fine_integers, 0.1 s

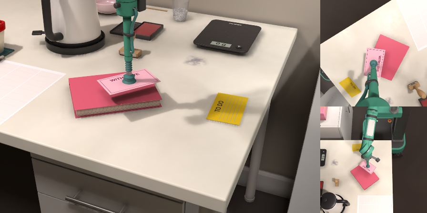R 173 696 810, 0 -1 -100, 35 94 -1, 0. Camera -624 291 1300, 78 32 -53, 39 -92 1
17294,69567,80973,5531,30925,-132,0

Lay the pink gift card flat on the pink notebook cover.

18738,72379,80319,7749,30435,63,0
